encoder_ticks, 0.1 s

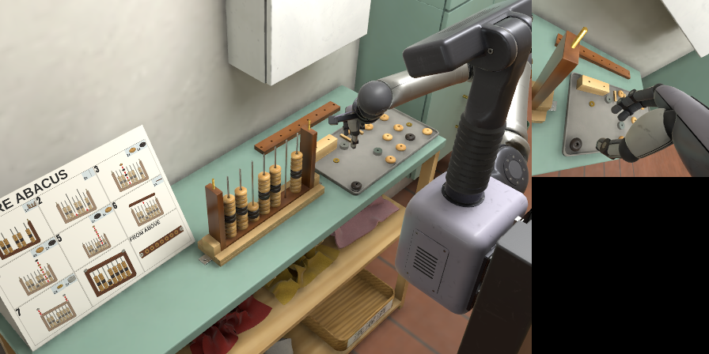R joints 135 60 51 133 -109 -87 107, 431 -198 180, 0 1 -100, 78 -62 -1, 35, tips 13 15 104, 20 63 105, 6 63 105, -8 34 55. Torso joints 721. Base. Camera -266 753 1086, 54 -52 -66, -69 -72 0
3586,2735,2625,3560,803,1060,3264,35,13,15,104,20,63,105,6,63,105,-8,34,55,721,0,0,2048

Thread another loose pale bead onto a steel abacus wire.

3554,2821,2550,3551,700,1050,3304,35,13,15,104,20,63,105,6,63,105,-8,34,54,722,0,0,2048
